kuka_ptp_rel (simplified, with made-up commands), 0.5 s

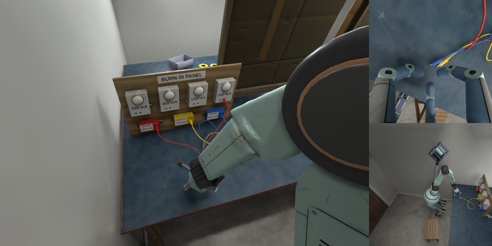R joints -14 7 142 93 -14 -4, 353 40 798, 36 -12 -93, 16 -97 19, 28, tips 0 -22 133, 19 11 133, -19 11 133. Torso joints 152. Base. Head -16 43. Camera 62 187 1408, 70 -20 -68, -28 -96 0

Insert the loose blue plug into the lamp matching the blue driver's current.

PTP_REL {A1 0.46, A2 5.76, A3 -3.56, A4 -1.38, A5 -0.41, A6 5.27}
GRIP(28.5)
